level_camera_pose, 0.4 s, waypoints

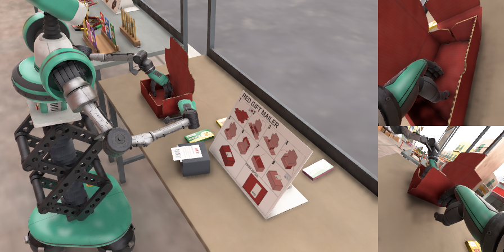R -35 1053 1460, -9 84 53, -15 -54 83, 25, tips 15 27 124, 21 67 125, 4 66 125, -12 67 122, -28 69 109. L -147 1093 1677, 1 100 1, -93 0 36, 48, tips 14 -15 124, 21 -78 125, 4 -78 125, -13 -79 121, -27 -80 109. Base. Camera 1111, 0 61 79, 100 0 0
R491763615491584553485446583025t500500500i500500500m500500500r500500500l500500500 L463773669501600501407500536048t500500500i500500500m500500500r500500500l500500500 B500500500

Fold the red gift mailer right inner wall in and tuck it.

R485756630486569571488428568033t500496500i500505500m500504500r500504500l500503500 L463778670501600501407501536033t502495500
